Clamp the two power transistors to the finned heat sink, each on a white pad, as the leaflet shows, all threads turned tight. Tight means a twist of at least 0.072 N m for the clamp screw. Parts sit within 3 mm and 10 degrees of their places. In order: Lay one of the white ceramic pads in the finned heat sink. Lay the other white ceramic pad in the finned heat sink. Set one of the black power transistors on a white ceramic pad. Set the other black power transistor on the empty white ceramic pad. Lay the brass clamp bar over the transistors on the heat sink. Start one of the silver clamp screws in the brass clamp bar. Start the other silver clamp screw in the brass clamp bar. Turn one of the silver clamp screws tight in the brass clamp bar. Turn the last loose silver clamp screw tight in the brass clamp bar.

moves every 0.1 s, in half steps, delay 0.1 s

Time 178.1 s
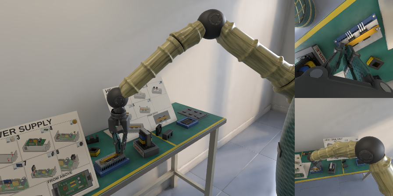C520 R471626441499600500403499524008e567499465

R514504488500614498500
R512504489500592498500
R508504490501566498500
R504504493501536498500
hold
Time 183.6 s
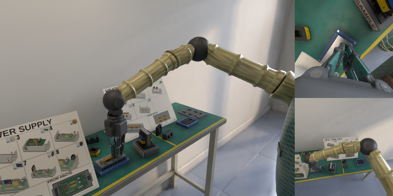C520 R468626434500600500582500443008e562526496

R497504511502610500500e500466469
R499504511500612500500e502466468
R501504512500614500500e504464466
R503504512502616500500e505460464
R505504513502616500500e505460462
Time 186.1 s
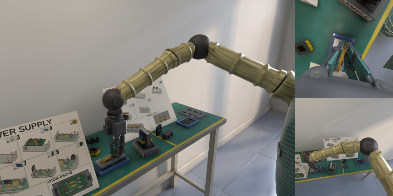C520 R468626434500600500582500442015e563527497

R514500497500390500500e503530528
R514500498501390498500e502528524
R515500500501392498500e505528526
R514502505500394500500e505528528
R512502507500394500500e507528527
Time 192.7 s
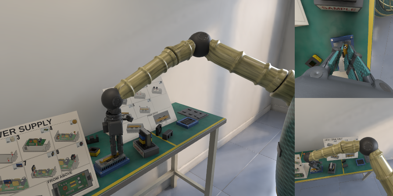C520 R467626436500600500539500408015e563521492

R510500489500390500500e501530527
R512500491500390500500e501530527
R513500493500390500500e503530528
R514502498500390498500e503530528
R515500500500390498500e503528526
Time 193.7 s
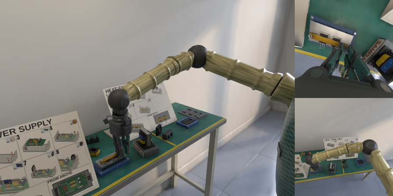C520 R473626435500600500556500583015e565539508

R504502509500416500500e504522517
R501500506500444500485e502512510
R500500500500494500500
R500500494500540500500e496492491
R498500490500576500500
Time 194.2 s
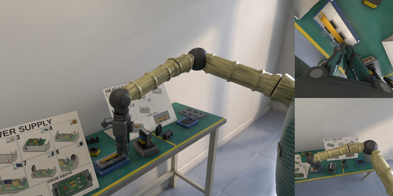C520 R474626436500600500531500595008e565541510

R493502489500596500500e493480479
R491502490500604500500e492480477
R490504492500608500500e492478475
R488504495500608500500e494476475
R487504497500608500500e494476475
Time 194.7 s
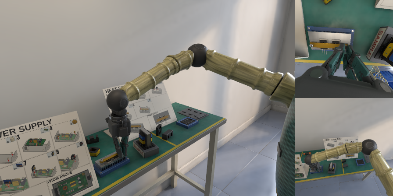C520 R472626434500600500592500539008e564536505

R488504501500610500500e496476476
R488504503500610500500e495474474
R489506507500608500500e497472474
R492504508502608500500e497472474
R492504510502610500500e499472473
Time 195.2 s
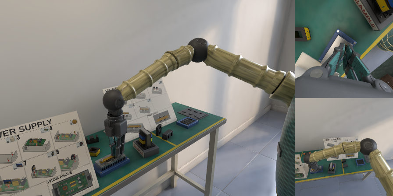C520 R468626434500600500582500442008e562528498

R495504512500612500500e501468473
R497504511500614502500e503462470
R499504513502614500500e502462468
R501504512502614500500e504462468
R503504514502614500500e506460466
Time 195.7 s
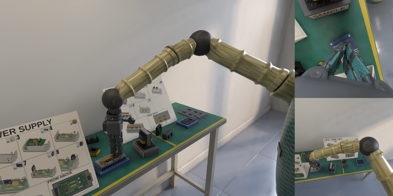C520 R467626438501600500479500402008e563518489

R507504513500614502500e507458461
R509504510502614500500e508456457
R510504508502602500500e506462457
R508504506502578500500
R505504505502550500500
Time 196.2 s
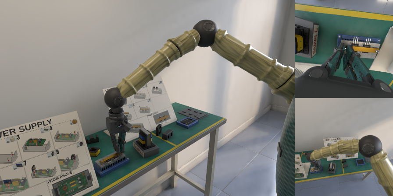C520 R469626440500600500408500460008e565507480

R503504503502522500500
R502504501
hold
hold
R502502501500500500510
R502500501500500498507
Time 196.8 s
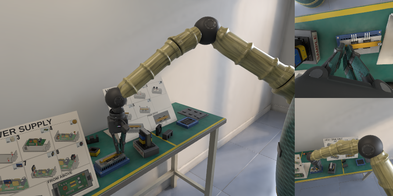C520 R469626441500600500405500469008e565506478

R500498500501498498500
R500494498502498500500
R500488498
R500482498500496500500
R497486497500480500500
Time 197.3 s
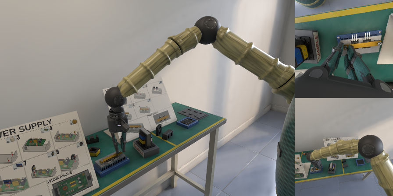C520 R469625441500600500405500469015e566505478

R492492494500460500500e499514519
R488496486500438500500e492528527
R482496480500420500500e488536526
R480496472500410500500e482540519
R481498466500410500500e480538511
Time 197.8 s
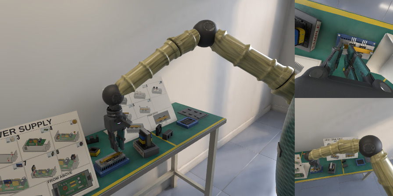C520 R466622437500600500434500425015e564512483

R483498465500410500500e481538507
R483500467500410500500e481540505
R482500470500410500500e481540505
R482500471500410500500e481540505
R482500478500408500500e483538504
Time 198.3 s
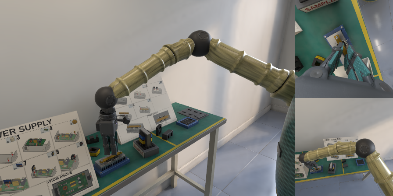C520 R461622428500600500513500401015e558523484

R481502484500408500500e484538504
R481504488500410500500e484540504
R480504493500412500500e486538503
R483504498500418500500e488532503
R487502499500430500500e490526502
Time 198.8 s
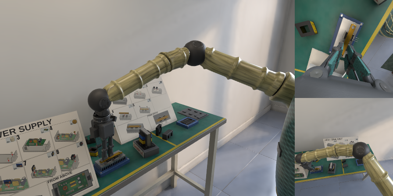C520 R456623425500600500578500438015e555531485

R492502500500452500500e495518503
R494500501500472500500e496510501
R498502500500486500500
hold
hold
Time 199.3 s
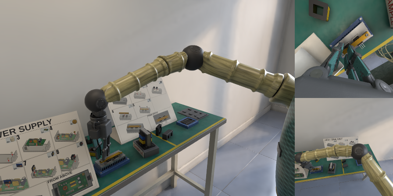C520 R454623425501600500597499474015e554536486

hold
Re500512508
R500498498500498500500e497538521
R500500500e495556528
Re497558528
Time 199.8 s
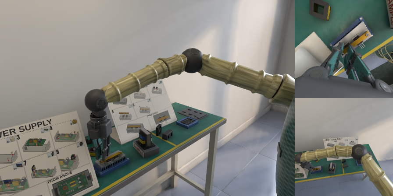C520 R454623425500600500597500475015e553539488

Re496560524
Re497560521
Re496564517
Re498566515
Re496564509
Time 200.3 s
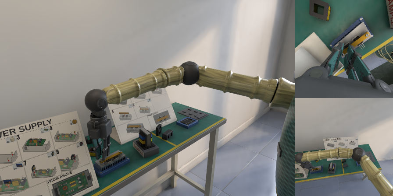C520 R454623425500600500597500475015e552556494

Re498564507
Re496552501
hold
hold
hold
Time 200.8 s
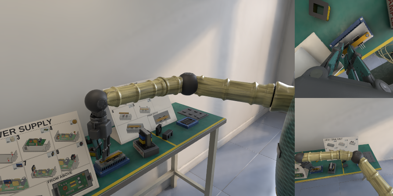C520 R454623425501600500597499475015e551570495

hold
hold
R500502500
R502504500
R502508500
R500510500
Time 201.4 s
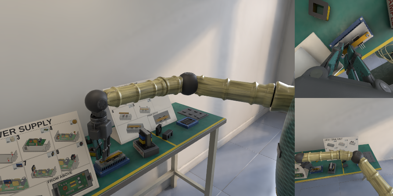C520 R454624425500600500597500475015e551569495

R500510500
R500508500
R500504500e500512502
R500502500e503510503
R500504500
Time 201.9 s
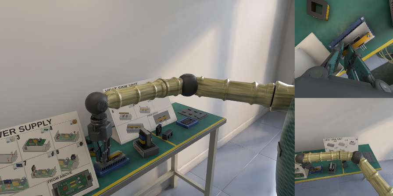C520 R454625425500600500597500475015e551571496

R500506500
R500500500
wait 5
R500500498
R500498498500502500493
R501498498500518500485
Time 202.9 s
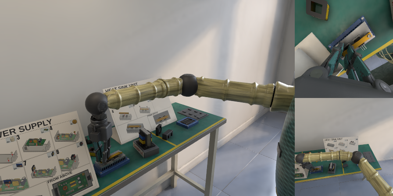C520 R454626425501600500597500474012e551571495

R506498499500542500500
R511498495500568502500e501502506
R513498493500588502500e501506506
R510500489500594500500e502498501
R509500487498596500500e500498500
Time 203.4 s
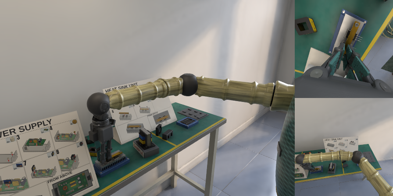C520 R456626424500600501568501426008e552571497

R507500486498598500500e497500497
R505500486498602499500e499498496
R502500485498602499500e493500489
R500500485500600500500e493500487
R498500486500584500500e498498492
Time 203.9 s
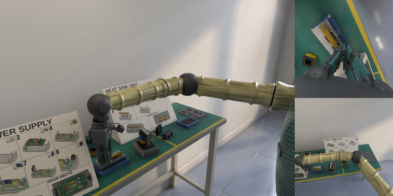C520 R456626421500600501471501404008e551570495

R499498490498560500510e494500491
R500498494498518499507e500500498
R502498501500474500500
R504500507500436500500e501504506
R503500512500412500500e505510511
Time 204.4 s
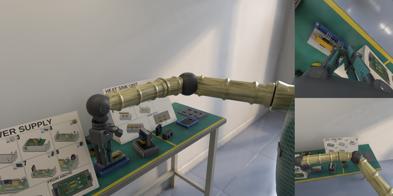C520 R457626420500600501462500408015e551569494

R502500514500400498500e504508509
R500498515500400500500e504498509
R497500513500400500500e504502507
R495498512500402500500e500500502
R492500510500402500500e498504499
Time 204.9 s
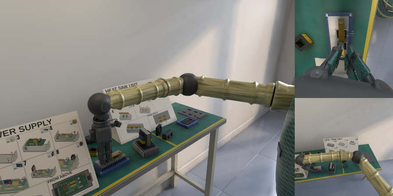C520 R456626424500600500558500419015e552571497

R490500509502402500500e497504495
R489500507502416500500e496498493
R493502504500436500485e494500493
R496498501500472500500
R503500497500516500500
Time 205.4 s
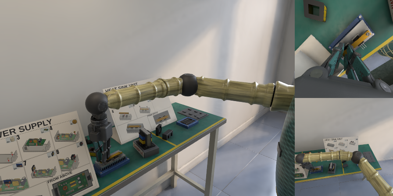C520 R454626425500600500595500470008e551571496

R509500496500554500500e503500505
R511500493500582500500e503502505
R512500491500594500500e500500502
R509500487500598500500e502498501
R509500485500600500500e500502498
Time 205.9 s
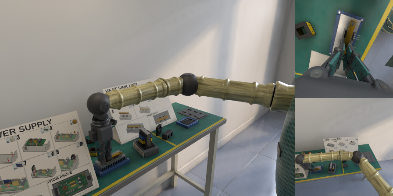C520 R456626424500600501552500415008e552570496

R506500484498600500500e500498498
R504500484498602500500e497500495
R500500484498602500500e496498491
R498500486500592500500e495496489
R499500488500572500500e496502491
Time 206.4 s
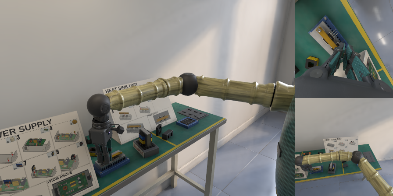C520 R456626421500600500471500404008e551570495

R499500490498548500500
R500500494498522500500
hold
R501500498500500498500
hold
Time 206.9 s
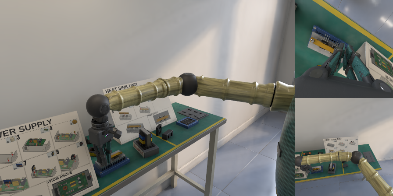C520 R456626419500600500444500417008e551570494

hold
R504500499500478500510
R505500503500454500507e504504507
R504498507500428500500
R503500512500408498500e504506509
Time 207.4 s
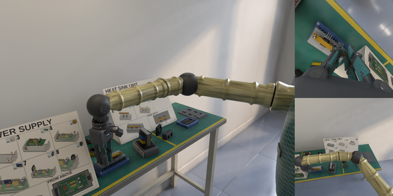C520 R457626420500600500465500406015e551570495

R500500515500400498500e504508509
R498500515500400500500e501502506
R497500513500400500500e501500504
R495498512500402500500e500502502
R490498509500404500500e497502497
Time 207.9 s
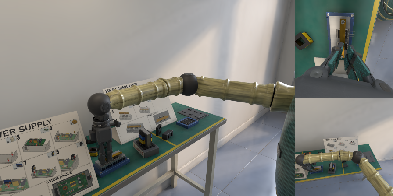C520 R456626424500600500554500416015e552571497

R491500506502404500500e497506495
R491500504502418500500e496502499
R493502504500440500485e500502498
R496500501500482500500
R503500497500526500500
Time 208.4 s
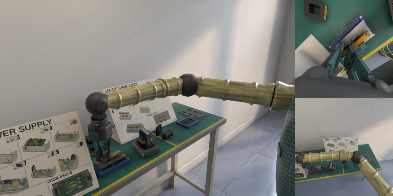C520 R454626425500600500595500470008e551571496

R509500494500562500500e506498507
R511500493500584502500e501502504
R510500491500594500500e500504502
R510500489500596500500e500498500
R507500486500598500500e502496500
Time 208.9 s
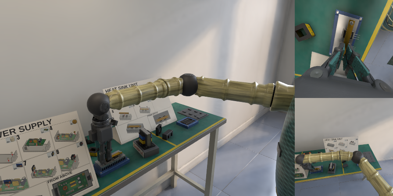C520 R456626424500600500557500418008e552571496

R505500486498600500500e500500498
R502500485498602500500e499500496
R500498484498602500500e496496491
R498498486500588500500e495498489
R498498490500568500510e496500491
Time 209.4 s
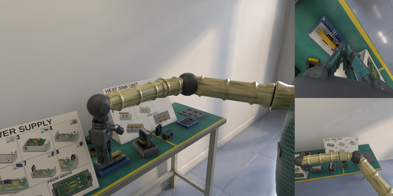C520 R456626420500600501461501408008e551570494

R499498494498528500507
R502498500498482500500
R504500507500444500500e504504509
R503500512500416500500e502504508
R503500514500402498500e504500509
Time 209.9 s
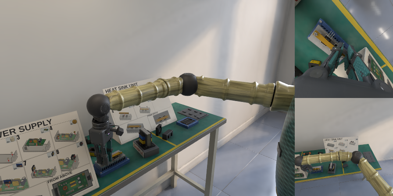C520 R457626420500600500474500403015e551570495

R502498514500398498500e501502506
R497498513500400500500e504504507
R493500512500400500500e500506502
R492500510500402500500e500506500
R492500508500404500500e497500497
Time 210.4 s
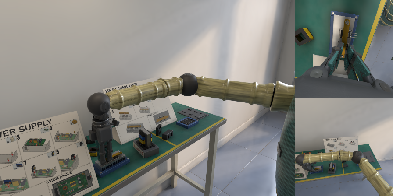C520 R456626424500600500570499429015e552571496

R491502506500412500500e500502498
R491500504500430500500e497500495
R494500501500462500485
R501500498500508502500
R507500496500548502500e501498504
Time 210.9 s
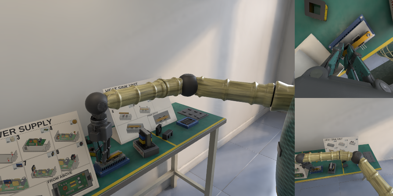C520 R454626425500600500594500466008e552571496

R511500493500578500500e503502505
R510500491500592500500e500504502
R510500489500598500500e500500500
R509500487500598500500e500498498
R507500486500598500500e499498496
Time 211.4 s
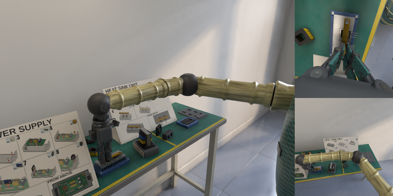C520 R456626423500600500547501412008e552571497

R505500486498600499500e494498491
R500500485498602499500e496500491
R498500486498596500500e496498491
R499500488500576500500e496500491
R500500492500546500510
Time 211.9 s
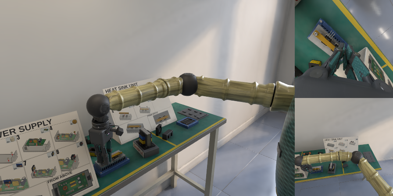C520 R456626420500600501454501411008e551570494

R501500498500500500507
R503500503498458500500e501506506
R502500510500426498500
R503498514500406498500e504500509
R501498512500398500500e507506513
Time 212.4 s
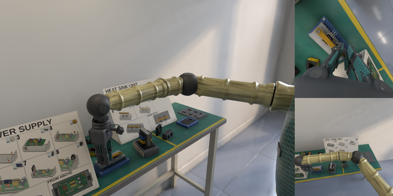C520 R457626421501600500485500401015e551570495

R499500513500398500500e501506506
R495500514500400500500e501500504
R493500512500402500500e500500502
R492500508500404500500e500506500
R491500506500406500500e497506497
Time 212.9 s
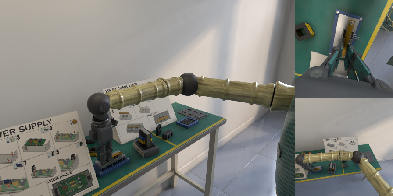C520 R456626424500600500571500430015e552571497

R491500504500422500500e497498495
R493502504500448500485e500502498
R499500502500490500500e500500500
R504500499500532500500e500500502
R509500494502568500500
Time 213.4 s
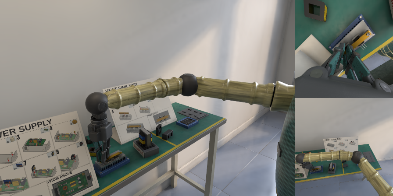C520 R454626425500600500592500461008e552571496

R512502491500590500500e503498505
R512502489500596500500e500506502
R510502489500596500500e500504500
R507502486500600500500e497498495
R504502484500602500500e499498494
